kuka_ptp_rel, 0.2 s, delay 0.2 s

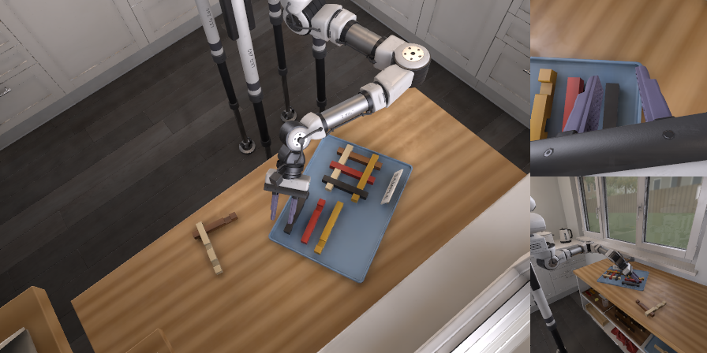R joints -15 91 89 115 124 61 -60, 654 -432 82, 40 -58 -71, -78 -62 7, 36. Torso joints 629. Base. Camera 1024 -606 1092, -43 19 -88, 60 79 -13

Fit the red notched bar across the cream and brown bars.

PTP_REL {A1 -3.67, A2 -0.04, A3 1.39, A4 -0.41, A5 -4.11, A6 -3.95, A7 7.06}
SET_torso({t1 -3.3})
